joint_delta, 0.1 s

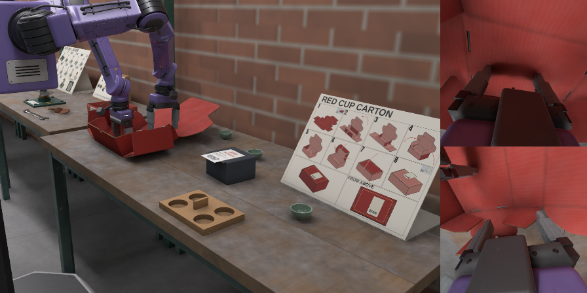R joints 105 21 44 88 -50 -63 -20, 508 -128 89, -6 0 -100, 100 -1 -6, 94. L joints 108 -7 30 96 -59 -34 87, 425 32 15, 4 0 -100, -3 -100 0, 93. Torso joints 806. Base. Camera -325 -1426 509, 62 72 -31, 76 -65 2

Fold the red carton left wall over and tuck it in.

R535521492571512495531499 L490492491489491510507501 B500500500
